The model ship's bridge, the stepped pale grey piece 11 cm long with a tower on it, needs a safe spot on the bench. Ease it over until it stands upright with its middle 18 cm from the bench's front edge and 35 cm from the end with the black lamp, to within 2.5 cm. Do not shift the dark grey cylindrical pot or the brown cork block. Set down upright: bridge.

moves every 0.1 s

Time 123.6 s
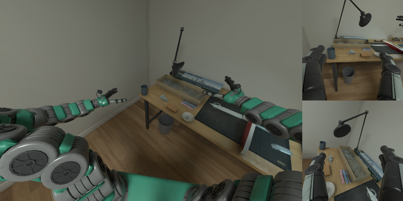C543 R597585376470507595586459530126t500425646i512574647m488574647e613535265 L444613389579507562562496422126t500575645i512426647m488426647e371570299

hold
R498503502t500506500i500494500m500494500
R495506506499500500500t500512500i500489500m500489500
R489513512497499499500i500489500m500489500
R483521520495499499500t500510499i500490499m500490499
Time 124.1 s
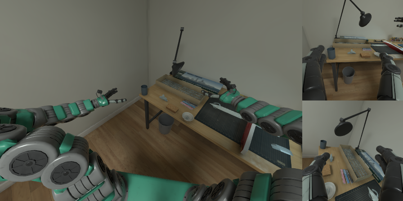C543 R594589379469510595585459532109t500436646i512563647m488563647e613537268 L444613389579507562562496422126t500575645i512426647m488426647e371570299

R478527526492499498500t500507500i500489500m500489500
R475531530490498498500t500506500i500489500m500489500
R473531531489498497500t500505500i500488500m500488500
R473531532487499496500t500506500i500489500m500489500
R473530532486498496500t500507500i500489500m500489500
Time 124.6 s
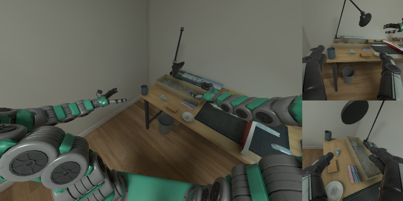C543 R580606396466529589582463544084t500446646i512546647m488546647e612541287 L444613389579507562562496422126t500575645i512426647m488426647e371570299

R472531532486498497500t500508500i500488500m500488500
R473532533486499496500t500509500i500489500m500489500
R474530533485499495500t500509500i500495500m500495500
R473529533485498496500t500509500i500496500m500496500e462495552
R475530534486499496500t500509500e452494556
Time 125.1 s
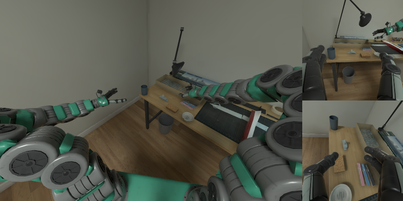C543 R565624413463554575577472558060t500458646i512536647m488536647e599541313 L444613389578507562562496422126t500575645i512426647m488426647e371570299

R474531534487499496500t500500499e451501554
R475530534488499496500t500507499i500493499m500493499e455507550
R475532534488499496500t500503500i500499500m500499500e455514548
R475532533490499496500t500505500i500497500m500497500e454519545
R476533533491499497500i500503500m500503500
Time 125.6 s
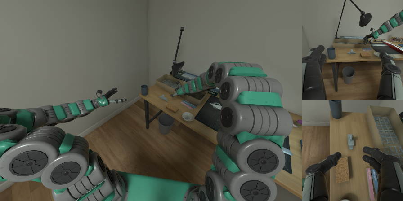C543 R551643430465573559573481566050t500464645i512532647m488532647e572547342 L444613389578507562562496422126t500575645i512426647m488426647e371570299

R476534533492499498500t500501500
R476534529495499499500
R480532527i500501500m500501500
R486524522
R492518514 L500500500
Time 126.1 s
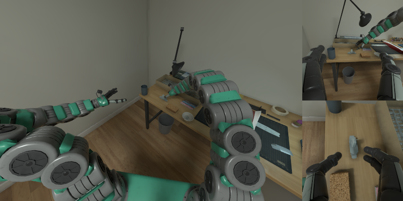C543 R540659444465577553571485569052t500465645i512534646m488534646e561563358 L444613389579507562562496422126t500575645i512426647m488426647e371570299

R497508507
R499502503
hold
hold
hold
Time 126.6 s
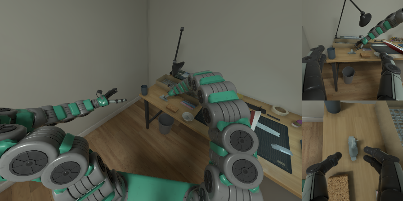C543 R540660445465577554572485568052t500465645i512534646m488534646e561565360 L444613389579507562562496422126t500575645i512426647m488426647e371570299

R499504502
R498509505
R495516509
R493522512500501500500
R492524514
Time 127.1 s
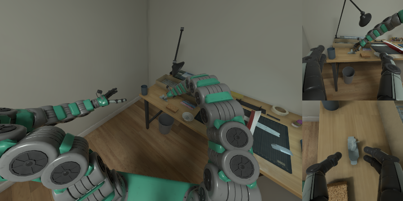C543 R537668449465577554572485568052t500465645i512534646m488534646e560571364 L444613389578507562562496422126t500575645i512426647m488426647e371570299

R492523514t500502500i500498500m500498500
R493520513t500503500
R494515511t500502500
R496508508
R498505505t500504499i500496499m500496499
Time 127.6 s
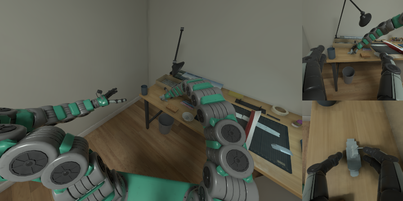C543 R534676455466577554572485568048t500467645i512532647m488532647e559581369 L444613389579507562562496422126t500575645i512426647m488426647e371570299

Rt500501500i500499500m500499500
Rt500503500i500498500m500498500
Rt500501501
Rt500502500
Rt500505499i500495500m500495500
Rt500505500
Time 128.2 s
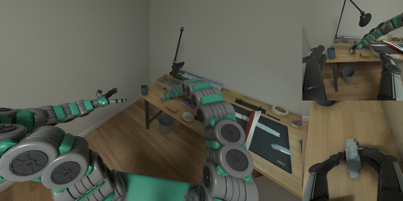C543 R534677455466577554572485568041t500471645i512529646m488529646e559582369 L444613389579507562562496422126t500575645i512426647m488426647e371570299

Rt500509500i500491500m500491500
Rt500511500i500489500m500489500
Rt500511500i500489500m500489500
Rt500500499i500501500m500499500
Rt500503498i500502499m500496498
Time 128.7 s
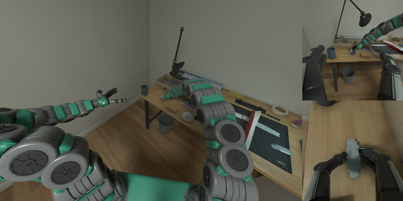C543 R534677455466577554572485568025t500479646i512519647m488524648e559582369 L444613389579507562562496422126t500575645i512426647m488426647e371570299

R500501500t500506497i500499498m500494497
Rt500508497m500493497
R500500500t500508498i500496499m500491498
R500496500m500491498
R500492500i500496499
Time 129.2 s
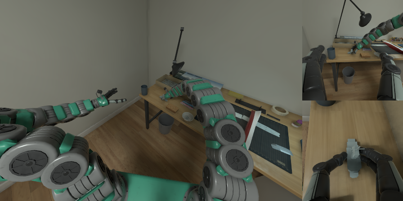C543 R534676455466577554572485568025t500479645i512519645m488523647e559581369 L444613389579507562562496422126t500575645i512426647m488426647e371570299

R500489500
R500490500
R500493500
hold
hold
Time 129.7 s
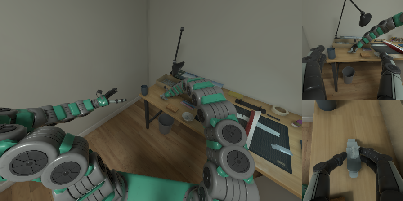C543 R534672455466577554572485568025t500479645i512519645m488523647e558579368 L444613389579507562562496422126t500575645i512426647m488426647e371570299

hold
R505499500
R511498499
R520498498
R528497497
R537497497
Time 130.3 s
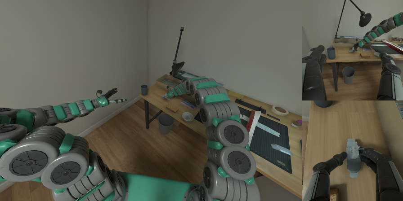C543 R542671454466577554572485567025t500479645i512519645m488523647e564577368 L444613389579507562562496422126t500575645i512426647m488426647e371570299

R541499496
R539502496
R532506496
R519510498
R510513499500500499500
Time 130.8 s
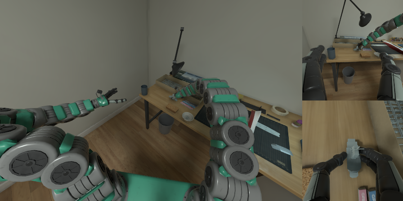C543 R560674452465577554572485568025t500479645i512519645m488523647e578579367 L444613389579507562562496422126t500575645i512426647m488426647e371570299

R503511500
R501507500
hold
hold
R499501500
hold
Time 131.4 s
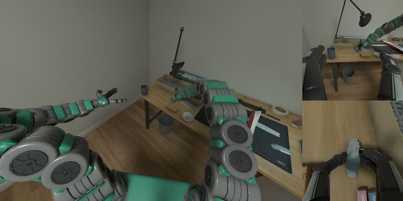C543 R561677452466577554572484568024t500479645i512519645m488523647e579581368 L444613389579507562562496422126t500575645i512426647m488426647e371570299

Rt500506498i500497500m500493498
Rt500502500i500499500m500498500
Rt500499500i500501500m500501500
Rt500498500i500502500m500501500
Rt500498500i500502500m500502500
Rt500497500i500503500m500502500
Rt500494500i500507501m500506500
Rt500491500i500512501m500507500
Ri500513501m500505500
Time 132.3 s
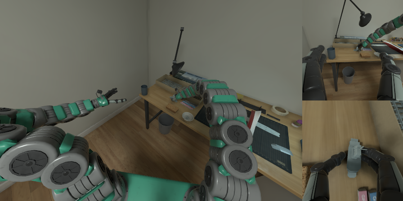C543 R560677452466577554572484568038t500473646i512526646m488529647e579581368 L444613389579507562562496422126t500575645i512426647m488426647e371570299

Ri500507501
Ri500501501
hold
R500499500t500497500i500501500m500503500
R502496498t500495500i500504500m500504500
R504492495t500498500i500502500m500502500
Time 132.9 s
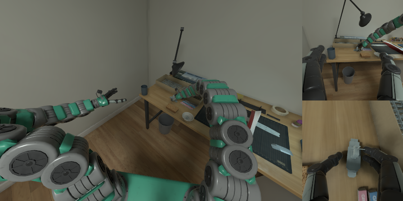C543 R561676452466577554572484568050t500466646i512533647m488533647e579580367 L444613389579507562562496422126t500575645i512426647m488426647e371570299

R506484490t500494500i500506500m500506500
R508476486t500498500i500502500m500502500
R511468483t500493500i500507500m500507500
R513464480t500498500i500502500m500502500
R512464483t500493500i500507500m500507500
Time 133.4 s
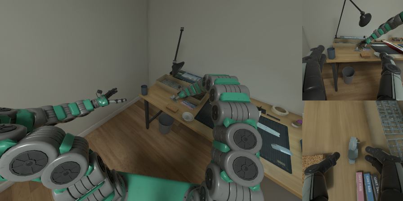C543 R566663444466577555572484567062t500460646i512539647m488539647e581567359 L444613389579507561562496421126t500575645i512426647m488426647e371570299

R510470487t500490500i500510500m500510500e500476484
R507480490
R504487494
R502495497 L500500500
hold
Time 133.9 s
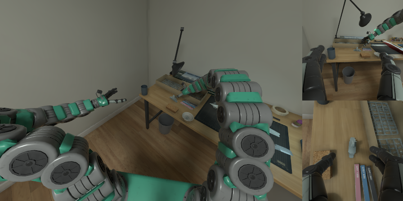C543 R569652439466577554572484567081t500450646i512548647m488548647e581559354 L444613389579507561562496422126t500575645i512426647m488426647e371570299

hold
hold
R500500500
hold
hold
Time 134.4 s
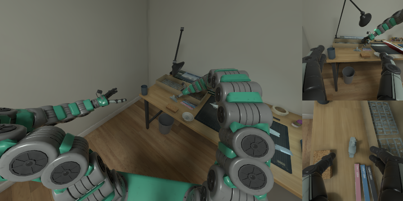C543 R569652439466577554572484568081t500450646i512548647m488548647e581559354 L444613389579507562562496422126t500575645i512426647m488426647e371570299

hold
hold
hold
hold
hold
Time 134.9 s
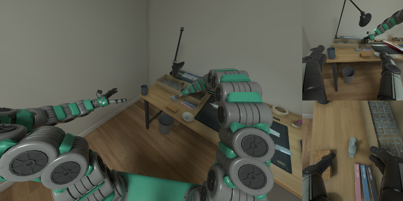C543 R569652439466577554572484568081t500450646i512548647m488548647e581559354 L444613389579507562562496422126t500575645i512426647m488426647e371570299

done
